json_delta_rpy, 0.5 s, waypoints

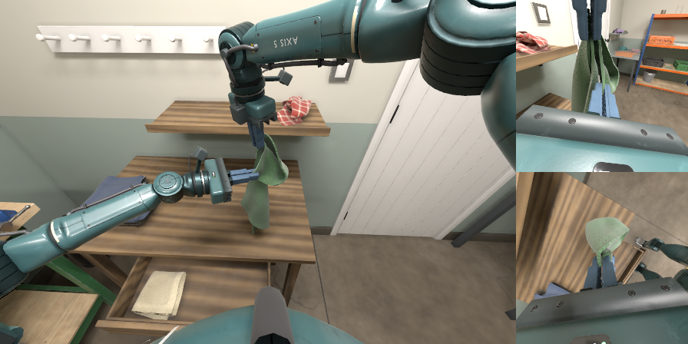R 531 26 1183, 11 -14 -98, -76 -65 1, 6. L 506 37 1096, 40 -91 -11, -91 -37 -20, 3. Base. Head 3 40. Camera 114 4 1435, 76 4 -64, 5 -100 0

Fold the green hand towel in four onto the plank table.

{"right": {"position": {"x": 3.8, "y": -2.7, "z": 26.1}, "rotation": {"roll": -1.0, "pitch": -1.0, "yaw": 0.0}, "grip": 0.06}, "left": {"position": {"x": -3.2, "y": 4.4, "z": 24.4}, "rotation": {"roll": 1.6, "pitch": 1.0, "yaw": -0.4}, "grip": 0.00}}
